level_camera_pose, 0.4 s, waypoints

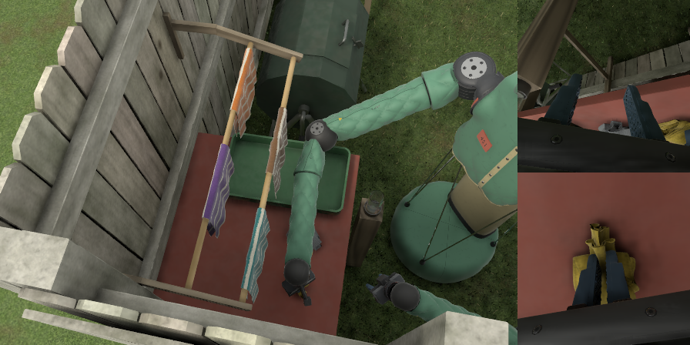R 5 1786 338, 4 100 -6, -84 0 -55, 8. L 275 1766 351, -28 87 40, -82 0 -57, 49. Base. Camera 1820, -7 91 41, 100 8 0
R501947334504600494416500445008 L569941338472587540418500443049 B500500500

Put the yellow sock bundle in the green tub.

R500945336520593469416500445007
